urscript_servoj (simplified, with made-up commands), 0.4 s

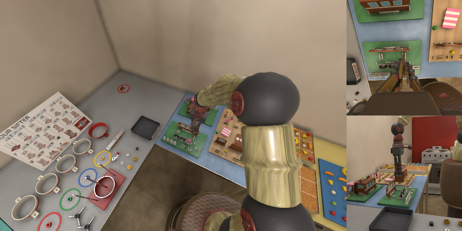R joints -18 14 31 98 0 38 32, 533 166 148, -1 0 -100, -25 -97 0, 6. Torso joints 273. Base. Camera 50 209 935, 57 12 -81, 21 -98 0
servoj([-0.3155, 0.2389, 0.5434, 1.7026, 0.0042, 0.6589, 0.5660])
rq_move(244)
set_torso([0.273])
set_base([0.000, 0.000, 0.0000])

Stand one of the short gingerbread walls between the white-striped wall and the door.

servoj([-0.3176, 0.2942, 0.5845, 1.6892, -0.0006, 0.5694, 0.5727])
rq_move(241)
set_base([0.000, 0.000, 0.0001])
